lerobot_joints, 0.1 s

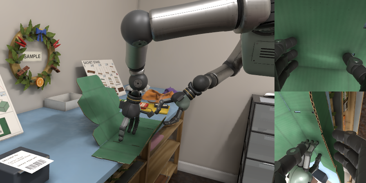R joints 26 54 -79 131 5 -57 -93, 418 -86 79, 61 33 -72, -79 15 -60, 47, tips 0 -33 145, 23 29 146, 0 31 147, -23 32 146. L joints 78 21 -108 90 -62 -20 73, 528 69 23, 18 -3 -98, -9 99 -5, 79, tips 0 49 145, 23 -47 147, 0 -47 147, -23 -47 147. Torso joints 821. Base. Camera 115 974 391, 38 -91 -18, -91 -40 8
{"right_j1.pos": 25.6, "right_j2.pos": 54.4, "right_j3.pos": -78.6, "right_j4.pos": 131.4, "right_j5.pos": 5.0, "right_j6.pos": -56.6, "right_j7.pos": -93.3, "right_grip.pos": 37, "right_thumb_x.pos": 0.0, "right_thumb_y.pos": -33.3, "right_thumb_z.pos": 145.4, "right_index_x.pos": 23.0, "right_index_y.pos": 28.6, "right_index_z.pos": 146.0, "right_middle_x.pos": 0.0, "right_middle_y.pos": 31.4, "right_middle_z.pos": 147.0, "right_ring_x.pos": -23.0, "right_ring_y.pos": 31.6, "right_ring_z.pos": 146.5, "left_j1.pos": 77.9, "left_j2.pos": 20.5, "left_j3.pos": -107.7, "left_j4.pos": 90.0, "left_j5.pos": -62.3, "left_j6.pos": -20.0, "left_j7.pos": 73.0, "left_grip.pos": 62, "left_thumb_x.pos": 0.0, "left_thumb_y.pos": 49.0, "left_thumb_z.pos": 145.0, "left_index_x.pos": 23.0, "left_index_y.pos": -47.2, "left_index_z.pos": 146.9, "left_middle_x.pos": 0.0, "left_middle_y.pos": -47.3, "left_middle_z.pos": 146.7, "left_ring_x.pos": -23.0, "left_ring_y.pos": -47.3, "left_ring_z.pos": 146.7, "t1.pos": 820.9, "forward.pos": 0.0, "left.pos": 0.0, "turn_left.pos": 0.0}

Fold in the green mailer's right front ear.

{"right_j1.pos": 25.9, "right_j2.pos": 54.3, "right_j3.pos": -78.3, "right_j4.pos": 131.3, "right_j5.pos": 3.9, "right_j6.pos": -56.7, "right_j7.pos": -92.5, "right_grip.pos": 38, "right_thumb_x.pos": 0.0, "right_thumb_y.pos": -33.6, "right_thumb_z.pos": 145.4, "right_index_x.pos": 23.0, "right_index_y.pos": 31.7, "right_index_z.pos": 145.9, "right_middle_x.pos": 0.0, "right_middle_y.pos": 30.9, "right_middle_z.pos": 146.8, "right_ring_x.pos": -23.0, "right_ring_y.pos": 31.1, "right_ring_z.pos": 146.5, "left_j1.pos": 76.6, "left_j2.pos": 20.4, "left_j3.pos": -108.7, "left_j4.pos": 89.0, "left_j5.pos": -60.5, "left_j6.pos": -21.1, "left_j7.pos": 72.0, "left_grip.pos": 63, "left_thumb_x.pos": 0.0, "left_thumb_y.pos": 48.8, "left_thumb_z.pos": 145.8, "left_index_x.pos": 23.0, "left_index_y.pos": -52.0, "left_index_z.pos": 148.0, "left_middle_x.pos": 0.0, "left_middle_y.pos": -47.3, "left_middle_z.pos": 146.7, "left_ring_x.pos": -23.0, "left_ring_y.pos": -47.3, "left_ring_z.pos": 146.7, "t1.pos": 819.7, "forward.pos": -0.1, "left.pos": 0.0, "turn_left.pos": 0.0}
